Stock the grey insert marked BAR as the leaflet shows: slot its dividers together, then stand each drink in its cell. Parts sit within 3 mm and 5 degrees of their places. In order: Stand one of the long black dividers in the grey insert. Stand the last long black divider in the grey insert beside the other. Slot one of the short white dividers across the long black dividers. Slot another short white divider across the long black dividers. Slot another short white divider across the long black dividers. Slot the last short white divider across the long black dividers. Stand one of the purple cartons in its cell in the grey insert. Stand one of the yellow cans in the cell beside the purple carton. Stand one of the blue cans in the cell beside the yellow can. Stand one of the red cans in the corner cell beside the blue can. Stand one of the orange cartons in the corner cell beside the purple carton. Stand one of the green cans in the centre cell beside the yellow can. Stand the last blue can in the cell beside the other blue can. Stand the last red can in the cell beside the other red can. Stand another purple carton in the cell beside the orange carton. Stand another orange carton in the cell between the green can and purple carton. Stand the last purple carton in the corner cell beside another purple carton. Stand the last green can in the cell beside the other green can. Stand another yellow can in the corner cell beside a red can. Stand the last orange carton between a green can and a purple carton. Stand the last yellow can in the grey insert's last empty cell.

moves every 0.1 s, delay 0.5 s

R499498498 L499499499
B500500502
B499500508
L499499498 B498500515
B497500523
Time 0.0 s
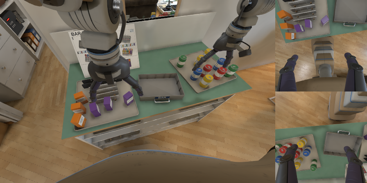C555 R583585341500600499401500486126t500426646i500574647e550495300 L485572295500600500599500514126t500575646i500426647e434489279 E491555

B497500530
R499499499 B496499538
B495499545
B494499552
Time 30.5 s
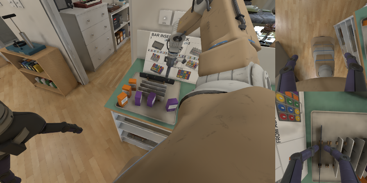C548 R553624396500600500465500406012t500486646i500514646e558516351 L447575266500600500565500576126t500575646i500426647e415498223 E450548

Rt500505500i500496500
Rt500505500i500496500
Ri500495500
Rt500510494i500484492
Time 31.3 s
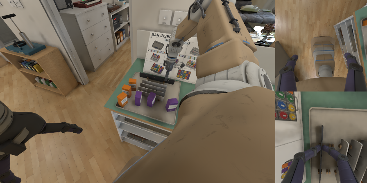C548 R553629396500600500465500406000t500493647i500510647e558518352 L447575266500600500565500576126t500575646i500426647e415498223 E450548

R500490499
R501479498t500527482
R503464499
R508452501500501501500
R519450504499502501500
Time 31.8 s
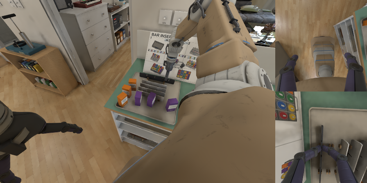C548 R553629396500600500465500406000t500495645i500507646e558518352 L447575266500600500565500576126t500575646i500426647e415498223 E450548

R532453506499503501500
R543464504499504501500
R550474499498504501500
R554484490498503501500
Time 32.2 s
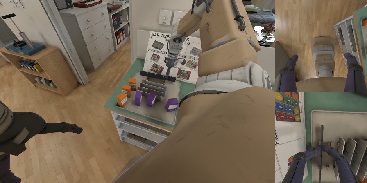C548 R554618397499600501465500406000t500495645i500507646e561509348 L447575266500600500565500576126t500575646i500426647e415498223 E450548

R557490481499504501500
R556495467499504501500e527494482
R553498454499504501500e528489476
R547498443499504501500e527484469
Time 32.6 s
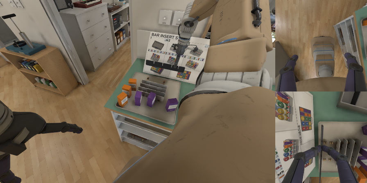C548 R569601399497600500460499408000t500495645i500507646e568504343 L447575266500600500565500576126t500575646i500426647e415498223 E450548

R542498432499504501500
R532498423498504501500
R522498419498504501500
R512500420498504501500
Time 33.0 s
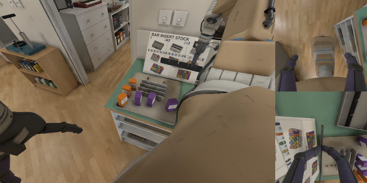C548 R592598388495600498455496411000t500495645i500507646e580500334 L447575266500600500565500576126t500575646i500426647e415498223 E450548

R504503428498504501500
R500506450499502501500
R499508470499501501500
R499505488
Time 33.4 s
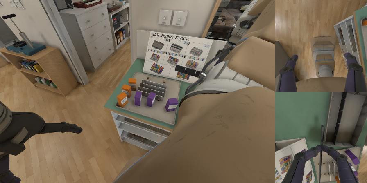C548 R608598359492600498450494414000t500495645i500507646e589490315 L446575266500600500565500576126t500575646i500426647e415498223 E450548

R500501496
hold
hold
B499501501
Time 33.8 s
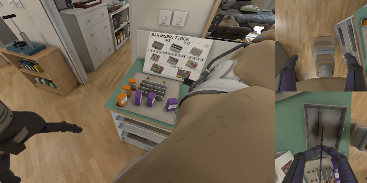C548 R610600333490600498446493416000t500495645i500507646e592486304 L446575267500600500565500576126t500575646i500426647e415498224 E450548

R500498499 B491504501
B478510501
B467515501
B464516501
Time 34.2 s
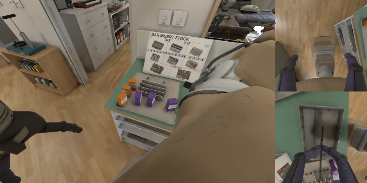C548 R609602331490599497446492416000t500495645i500507646e592487304 L446575267500600500565500576126t500575646i500426647e415498223 E450548

B470513500
B484507500
hold
hold
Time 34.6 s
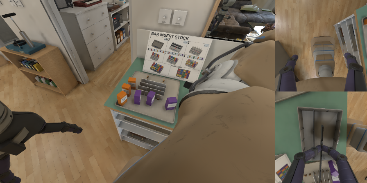C548 R610602330490599496446491416000t500495645i500507646e593486300 L447575266500600499565500576126t500575646i500426647e416498219 E450548

hold
hold
hold
hold
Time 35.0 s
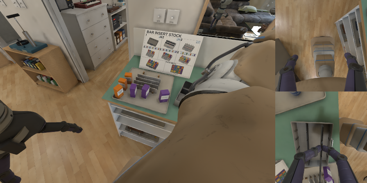C548 R609601332490599497446492416000t500495645i500507646e591487306 L446575267500600500565500576126t500575646i500426647e414498226 E450548

hold
hold
hold
R500503498
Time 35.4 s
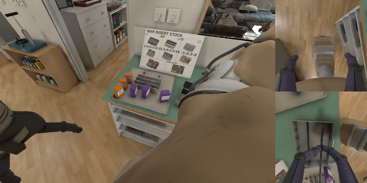C548 R609601331490599497446492416000t500495645i500507646e592486304 L446575266500600500565500576126t500575646i500426647e415498223 E450548

R501509498
R501518498
R500524498
R499521498
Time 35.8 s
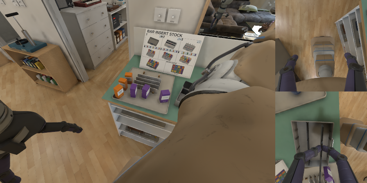C548 R609601331490599496446492416000t500495645i500507646e592486304 L446575267500600500565500576126t500575646i500426647e415498223 E450548

R500513499
R500505498
hold
hold
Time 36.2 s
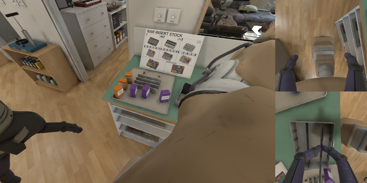C548 R610608331490599496446491416000t500495645i500507646e596492307 L447575267500600500565500576126t500575646i500426647e415498223 E450548

hold
hold
R500499499
Rt500526483i500460469
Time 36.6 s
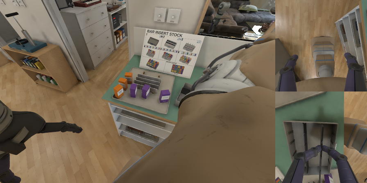C548 R609613331490599496446492416000t500495645i500507646e597494308 L446575266500600500565500576126t500575646i500426647e415498223 E450548

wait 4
R501499499
hold
hold
hold
R500500499
R501502499502501501500
